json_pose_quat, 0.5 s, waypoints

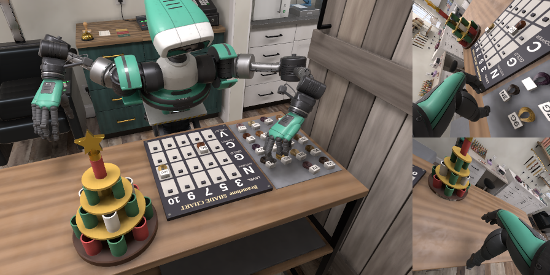R 367 -436 1024, 1 -1 -100, 92 -38 1, 96, tips 15 -12 123, 21 106 124, 4 106 125, -13 107 122, -28 104 102. L 632 172 939, 18 6 -98, -15 99 3, 38, tips 15 -21 124, 24 -73 125, 7 -73 125, -9 -40 65, -21 -39 59. Base. Camera 1183 -271 1503, -75 28 -60, 35 94 0
{"right": {"position": [0.367, -0.436, 1.024], "rotation": [0.005, 0.831, 0.556, 0.002], "gripper": 0.096, "thumb": [0.015, -0.012, 0.123], "index": [0.021, 0.106, 0.124], "middle": [0.004, 0.106, 0.125], "ring": [-0.013, 0.107, 0.122], "little": [-0.028, 0.104, 0.102]}, "left": {"position": [0.632, 0.172, 0.939], "rotation": [0.091, -0.074, 0.993, 0.023], "gripper": 0.038, "thumb": [0.015, -0.021, 0.124], "index": [0.024, -0.073, 0.125], "middle": [0.007, -0.073, 0.125], "ring": [-0.009, -0.040, 0.065], "little": [-0.021, -0.039, 0.059]}, "base": [0.000, 0.000, 0.000]}

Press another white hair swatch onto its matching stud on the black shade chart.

{"left": {"position": [0.668, 0.293, 0.920], "rotation": [0.091, -0.101, 0.991, 0.008], "thumb": [0.015, -0.020, 0.124], "index": [0.024, -0.074, 0.126], "ring": [-0.010, -0.040, 0.065]}}
